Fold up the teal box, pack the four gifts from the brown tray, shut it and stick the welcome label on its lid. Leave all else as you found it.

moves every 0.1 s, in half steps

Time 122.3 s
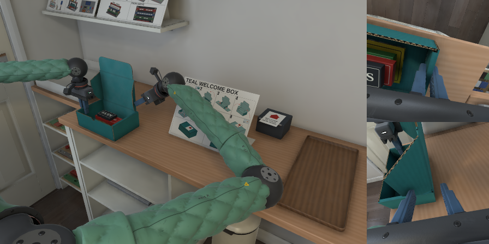C530 R452631516432557545555500584047e552631385 L386653530499600501417499555009e266597490

R457498516
R459496522
R463496524501500502487
R467496526
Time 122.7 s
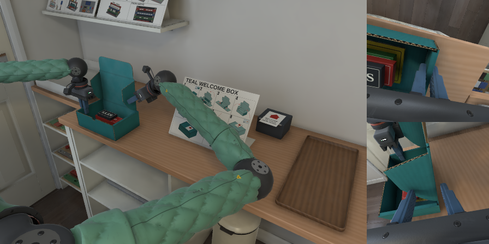C530 R444631521431557545554500584041e547630391 L386653530499600501416499555009e266597490

R473498527500500500473
R478496528
R479498525500500500490
R485500523 L504502495
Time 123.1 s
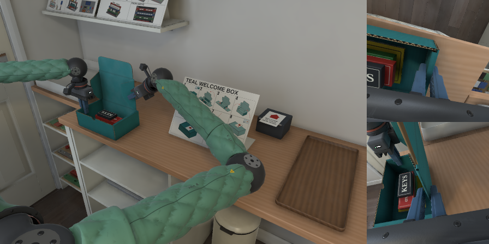C530 R441631527431557544554500584012e543630397 L386653530499600501416498554009e266597490

R490500517502500499494
R497498507502500499494
R497498500
hold
hold
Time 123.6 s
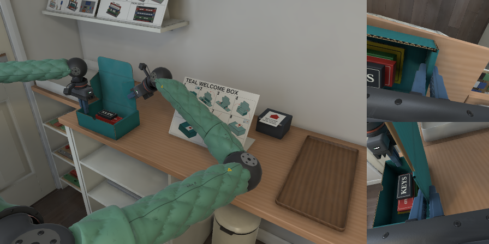C530 R440631528431557543553500585007e542630399 L386653531499600501416499554009e266597490

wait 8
R498498497500504500523
R496498488
R500496476502504499533
R526488457e527498468
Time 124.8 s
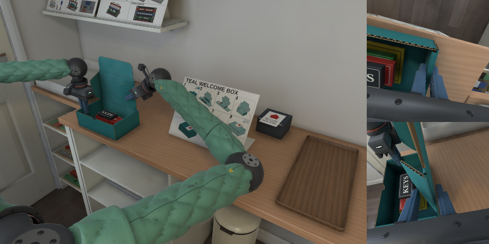C530 R440631525431558544554500584039e543630398 L386653530499600501416499554009e266597490

R561474444e543496447
R581454441e545490443
R574438452499500498480e531484461
R553416471493502480500e508444497
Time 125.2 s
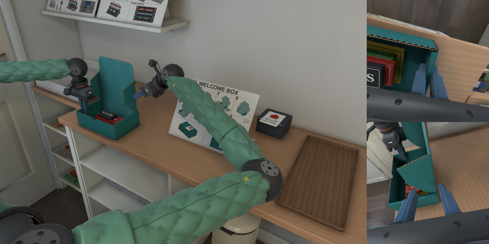C530 R454622515432559545555500583038e552626386 L386653530499600501416499554009e266597490

R531402492488504459500
R517390513482506444500
R514392529480508438500
R501412556480510438500
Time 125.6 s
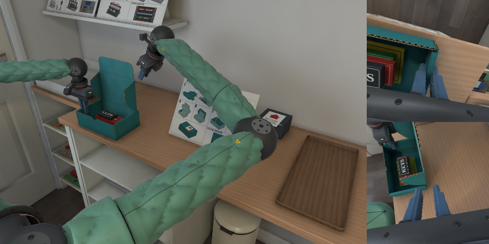C530 R458601519462584538557489582020e545598395 L386653530499600501416499554009e266597490

R484440583482510437500
R454470590481508437500
R428486574483508438500
R409494558485508449500
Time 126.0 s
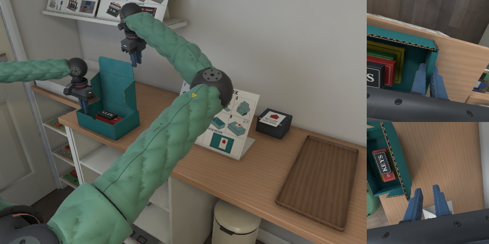C530 R448596536501597526554478581020e518573415 L386653530499600501416499554009e266597490

R399496548491506464500
R408498527492502481515
R440498489489500498500
R470504465484500509535
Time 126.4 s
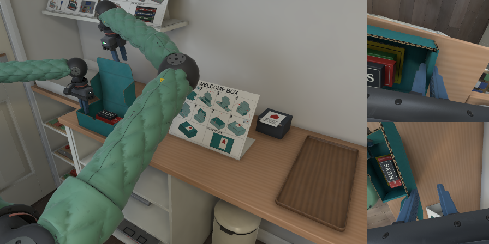C530 R433596539511598518553479582045e497566426 L386653530499600501416499555009e267597491

R483520463479500515500
R480536470471500518508
R481550477470500519500
R480556480470500519500
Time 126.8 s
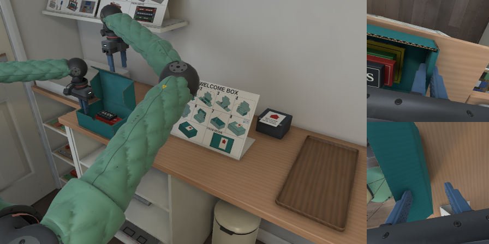C530 R430602534499600499554501584061e496573429 L386653530499600501417499555009e266597491

R483558480471500518500e477552526
R486550481475500516487e478540521
R488536484484500512500e481530518
R491524487492500506482
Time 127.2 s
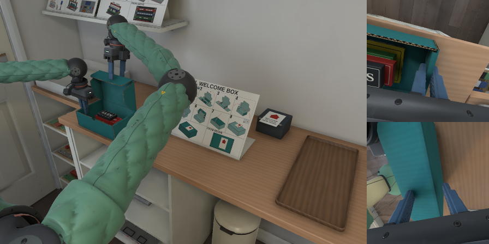C530 R427611531489598483553520582044e495579431 L386653530499600501417499555009e266597490

R496516491
R499510496
hold
hold
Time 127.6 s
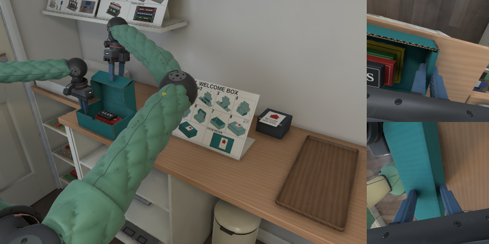C530 R427612530489598483553521582043e496581431 L386653530499600501417499555009e266597490

hold
L500498497500498500526
L500490497
L496468491
L490444483
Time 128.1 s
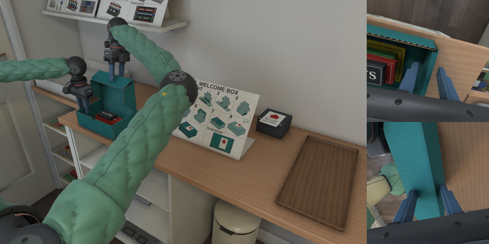C530 R427613531489598483553521582044e496581431 L385650529500600501416499555035e266597490

R499500496 L486428473
R497502492 L482426471502504499540e483482487
R488512474500502500500 L459436468507522490540
R478524456500502500505 L436448470514542478540
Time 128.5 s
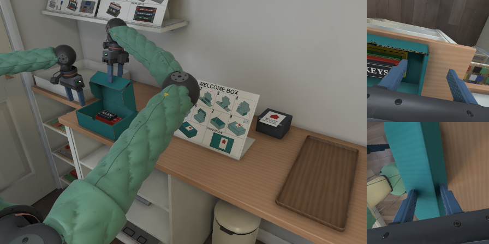C530 R425614528488598483554521582044e497581431 L379637524505600504422501562075e259594486

R473530453 L422452467516554471535
R475532459503500498506 L426444469518558470500
R479534461516500491500 L442432478519558472500
R480534462529500482500 L458422486517556473500
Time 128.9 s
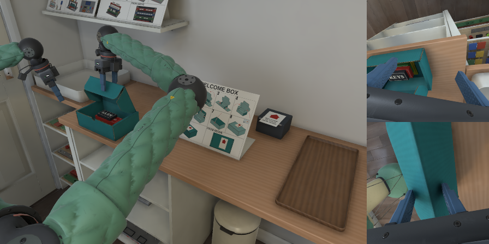C530 R420620519493599490555512583051e503583428 L365625520529595510454505589110e238601469

R482538461540500476497 L471412491516556471500
R480542462544500473500 L476414495514552472500
R481546467546500472496 L486442498512534482500
R482546471543500471508
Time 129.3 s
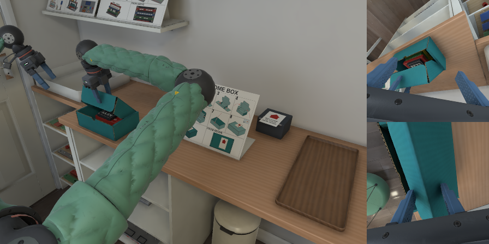C530 R416628513513597520554476581048e508576423 L360611519546588507483501599110e230604461

R485546476540500473500
R489544478538500477500
R493538483533498481500
R495530486527498483500
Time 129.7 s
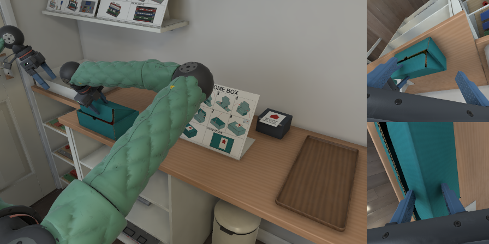C530 R413637510528586544547448571049e507571422 L360612519546589507483502599110e230604461

R495526489523500484500
R496522491516500488505
R497510492494500505500 L500496497
R499500491466500522515
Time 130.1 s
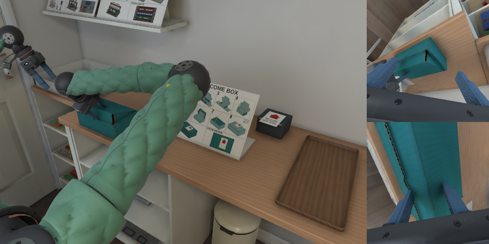C530 R412641508530584546546445570065e504571423 L360611519546589507483502599110e230604461

R498494487449502532500
R492492481444500535505
R489492481444500535500
R490496483449500535500 L499496496
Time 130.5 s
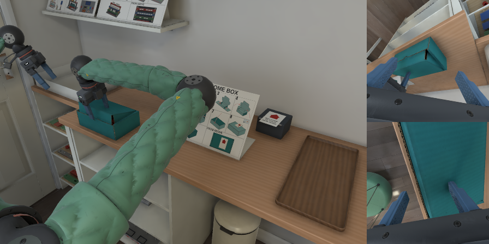C530 R411640505507599511555487583075e509581424 L361611519546589507483502599110e230604461

R493506487466500522500
R497512492
R498510494498500501500
hold
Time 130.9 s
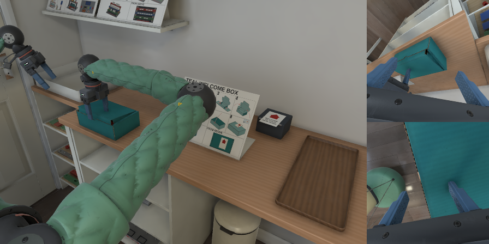C530 R410642504500600501556499583075e509587426 L361611519546589507483502599110e230604461

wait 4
L502498496
hold
hold
hold
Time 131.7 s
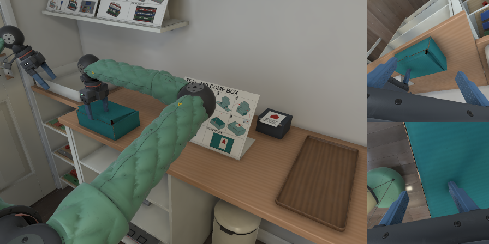C530 R410642504500600501556499583075e509588426 L361612519546589507483502599110e230604461

R500508500
R500518500498502501500
R500524500
R500520500 L502498499
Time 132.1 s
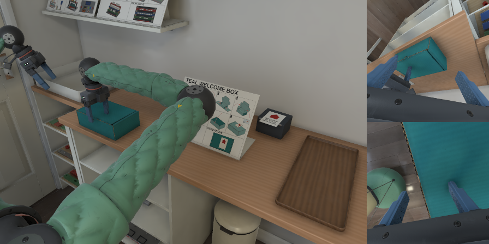C530 R410646505500600500556500583075e509590426 L361612519546589507483502599110e230604461

R500510497
R500502497
hold
R505494496500500500475
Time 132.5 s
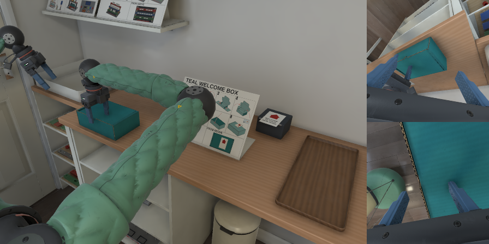C530 R410646505500600500556500583075e509590426 L361612519546589507483502599110e230604461

R523458491
R550422484
R584418473
R606444465503500500500e572484446 L501494494500502500500
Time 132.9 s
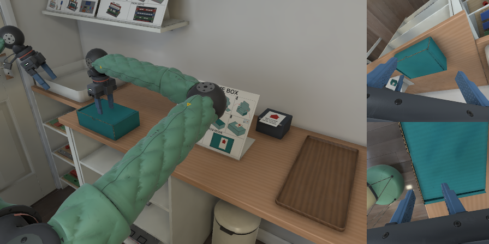C530 R422634501500600501556499583050e516585420 L361612519546589507483502599110e230604461

R622468464510498500500e587490429
R627478465516496498500
R625486464518496497500
R623484463520496498500
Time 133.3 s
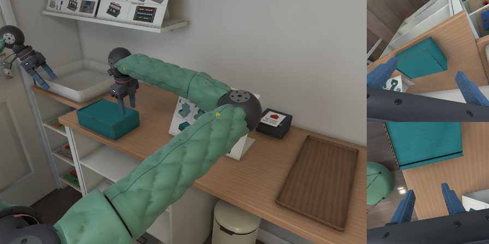C530 R447630494501599512554489583050e536583402 L361612519546589506484502599110e230604461

R624484460520496498500
R624486457520496498500
R624488453520496498500e578518392
R620490448520496498500e573520386
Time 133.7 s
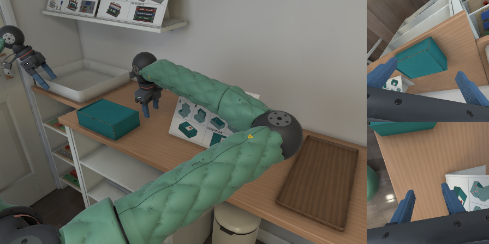C530 R472628485502596527551476582050e553586379 L361612519546589506484502599110e230604461

R618492442520496498500e568524379
R615496437520496498500 L500496497
R612496434520496498500
R613498431520496498500
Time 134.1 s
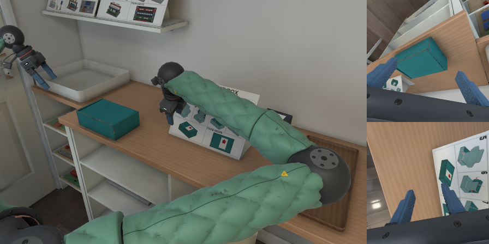C530 R495628471503591541548463579050e566591352 L361611519546589506484502599110e230604461

R613498428520496498500e540534360
R612498429520496498500e530532360
R612496429520496498500e521536359
R612498429519496499500e514540356
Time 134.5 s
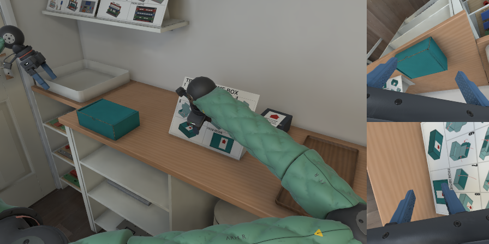C530 R518627457504584553545451574050e573598320 L361612519546589506484502599110e230604460

R610498430520494498500e504536359
R614498430520496498500e497536356
R613498428520496498500e488532363
R610498430520496498500e481526371
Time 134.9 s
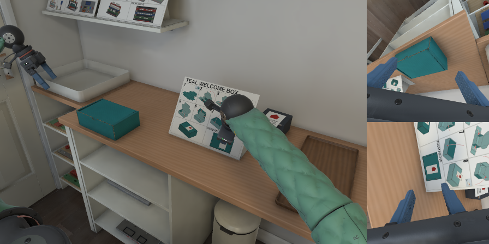C530 R540627442503576565542440568050e572605290 L361611519546589506484502599110e229604460

R614500430520496498500 Le504496505
R612496436520496498500
R617498450520496498500
R622500471520496498500
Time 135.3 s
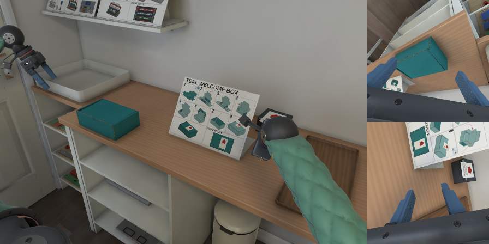C530 R564628430502566575538430560050e565609266 L361611519546589506484502599110e230603460

R620498512520496498500
R610498549520496498500
R596498579520496498500
R583498595520496498500
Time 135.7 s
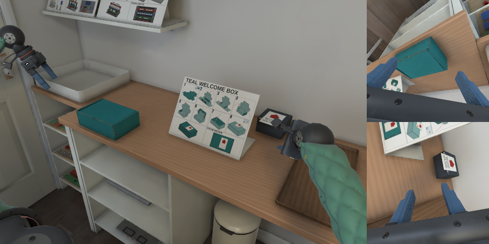C530 R586628441501554584535421551050e566611268 L361612519546589506484502599110e230603461

R571500604520496498500
R561504611520498498500e526508607 Le506498505
R542516616516498498500e523506614
R520528624e519508625
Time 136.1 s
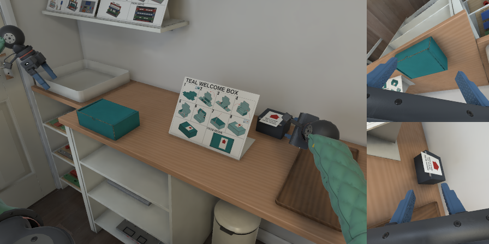C530 R599631463499544590533415542050e571613287 L361611519546589506484502599110e230603460

R494538621e513512624
R476544614
R476528572
R486508525
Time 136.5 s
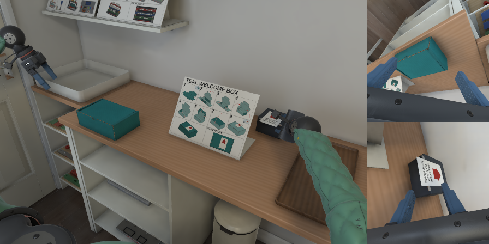C530 R597638482499544590533415542050e574615307 L361612519546589506484502599110e230603460

hold
hold
hold
R498500501
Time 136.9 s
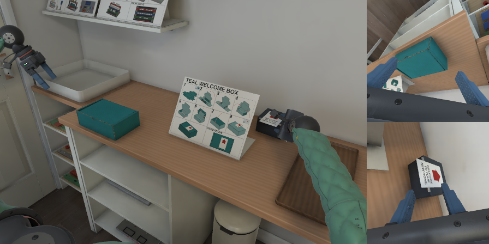C530 R596638482499544590533415541050e574614307 L361611519546589506484502599110e229603460

R498500501
R497500502
hold
hold
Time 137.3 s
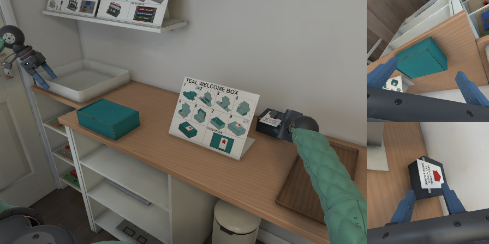C530 R596638482499544590533415541050e574615308 L361611519546589506484502599110e229603460

hold
hold
R494512529
R491526559500498500500
R489532567
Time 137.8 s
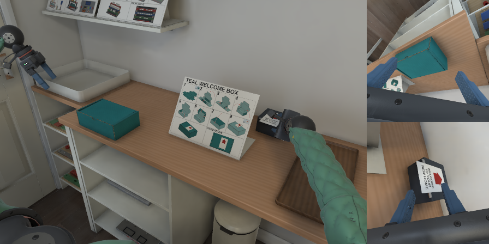C530 R595641488499544590533415542050e574616314 L361611519546589506484502599110e229603460

R495522548
R498510524
hold
hold
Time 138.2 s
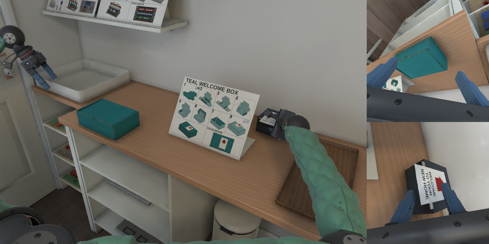C530 R595645495498544590533415542050e574617320 L361611519546589506484502599110e229603460

R499496496500500500460
R499498498500500500460
R499498498500500500460
R499498498502500499460
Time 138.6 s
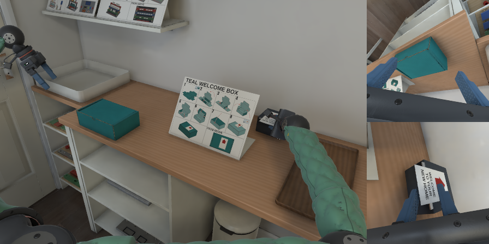C530 R595645495498544590533415542025e574617321 L361612519546589506484502599110e229603460

R502496499502500499475
R500498500
hold
hold
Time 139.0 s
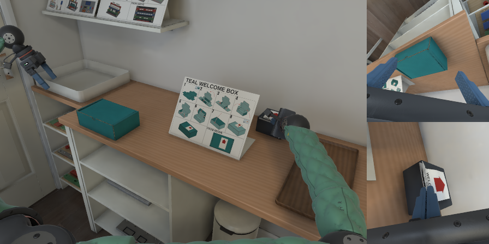C530 R595643495499542591532414540000e574617321 L361611519546589506484502599110e229603460

hold
hold
R496502495
R495486494
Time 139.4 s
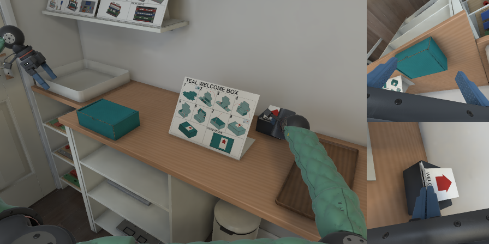C530 R595643495499542591532414540000e574618320 L361612519546589506484502599110e229603460

R493464490
R496434491
R500416493e501472512
R509406491e499470513
